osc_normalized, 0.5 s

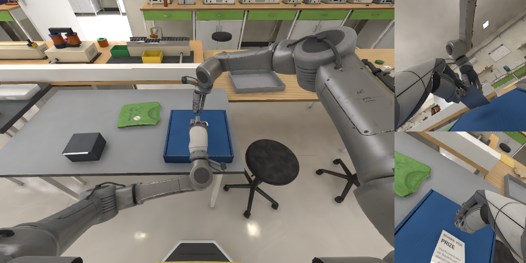R 716 8 114, -30 15 -94, 95 2 -30, 0, tips 18 46 133, 24 57 135, 7 54 135, -12 55 131. L 589 -10 148, 91 6 -41, -40 -5 -91, 0, tips 17 -41 135, 26 -52 135, 6 -57 135, -11 -50 131. Base. Head 0 49. Camera 134 0 623, 66 0 -75, 0 -100 0

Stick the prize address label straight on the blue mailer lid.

[-0.001, 0.000, -0.003, -0.001, 0.014, 0.001, 1.00, 0.000, 0.000, 0.000, 0.000, 0.000, 0.000, 0.000, 0.000, 0.000, 0.000, 0.000, 0.000, 0.115, 0.000, -0.059, 0.000, 0.000, 0.000, 1.00, 0.000, 0.000, 0.000, 0.000, 0.000, 0.000, 0.000, 0.000, 0.000, 0.000, 0.000, 0.000, 0.000, 0.000, 0.000, 0.000, 0.000]
